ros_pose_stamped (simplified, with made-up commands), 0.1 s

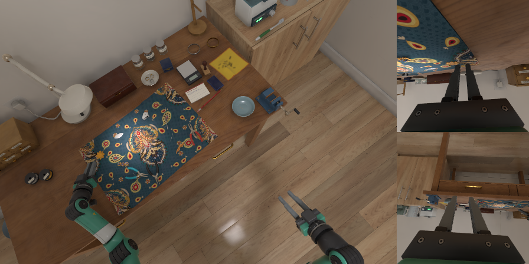R 509 -64 856, 49 59 -64, -78 63 0, 29. L 341 753 782, 61 52 -59, -65 76 0, 13. Base. Camera 408 157 1697, 25 20 -95, 36 -93 -10
right_pose: {position: {x: 0.5092, y: -0.0636, z: 0.8558}, orientation: {x: -0.390, y: 0.818, z: 0.181, w: 0.383}}
right_gripper: {position: 0.0290}
left_pose: {position: {x: 0.3415, y: 0.7526, z: 0.7822}, orientation: {x: -0.307, y: 0.838, z: 0.156, w: 0.423}}
left_gripper: {position: 0.0130}
base: {forward: 0.0000, left: 0.0000, turn_left: 0.000}

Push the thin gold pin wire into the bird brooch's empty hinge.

right_pose: {position: {x: 0.5092, y: -0.0635, z: 0.8558}, orientation: {x: -0.390, y: 0.818, z: 0.181, w: 0.383}}
left_pose: {position: {x: 0.3408, y: 0.7531, z: 0.7702}, orientation: {x: -0.312, y: 0.834, z: 0.160, w: 0.426}}
base: {forward: 0.0001, left: -0.0001, turn_left: 0.000}
